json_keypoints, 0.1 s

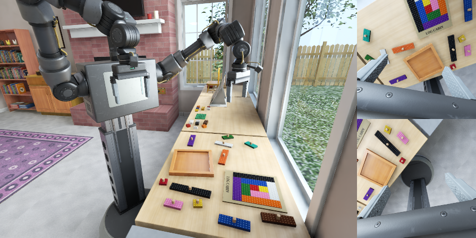R 377 -87 1207, 0 0 -100, 0 -100 0, 110. L 515 368 1142, 0 0 -100, 0 -100 0, 110. Base. Camera 1012 -375 1382, -73 57 -37, 63 78 -4
{"right": {"points": [376.8, -87.4, 1327.1, 376.7, -22.4, 1207.1, 376.7, -152.4, 1207.1]}, "left": {"points": [514.8, 368.4, 1262.4, 514.7, 303.3, 1142.5, 514.8, 433.3, 1142.4]}, "base": [0.0, 0.0, 0.000]}

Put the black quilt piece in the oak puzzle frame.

{"right": {"points": [376.4, -87.4, 1327.2, 376.4, -22.4, 1207.3, 376.4, -152.4, 1207.2]}, "left": {"points": [514.8, 368.8, 1263.2, 514.8, 303.8, 1143.2, 514.8, 433.8, 1143.2]}, "base": [0.0, 0.0, 0.128]}
